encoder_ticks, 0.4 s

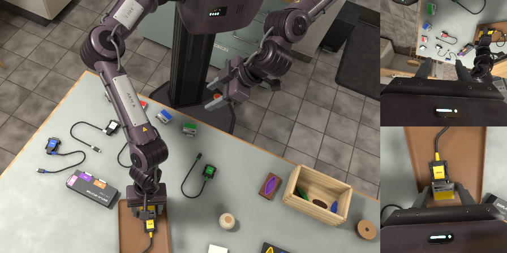R joints 97 40 -124 64 -56 11 -54, 635 -368 839, 20 -3 -98, -15 -99 0, 64. L joints 130 5 -112 79 -36 56 83, 462 -157 1148, -20 -49 -85, 93 -37 -1, 56. Torso joints 701. Camera 926 -417 1895, -45 21 -87, 26 96 10
3156,2508,641,2772,1409,2168,1437,64,3524,2106,768,2952,1643,2688,2997,56,701

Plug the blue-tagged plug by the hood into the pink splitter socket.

3197,2522,649,2795,1370,2172,1436,88,3525,2106,769,2952,1643,2688,2998,88,701
